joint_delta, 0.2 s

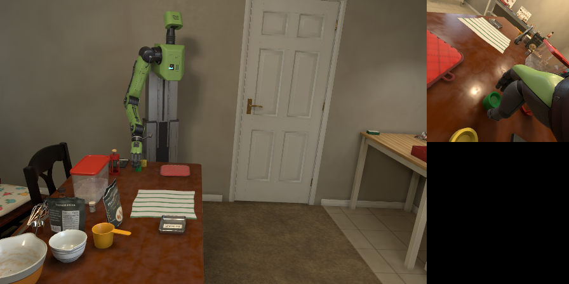R joints -9 18 77 -35 30, 407 -328 45, 0 0 -100, 93 -38 0, 55, tips 15 11 125, 21 80 125, 4 81 126, -12 82 122. Torso joints 909. Base. Camera 2306 -873 773, -84 47 -28, 47 88 6

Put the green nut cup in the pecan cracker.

R511494463528490493t500507499i500496500m500497499r500499500 B500500500
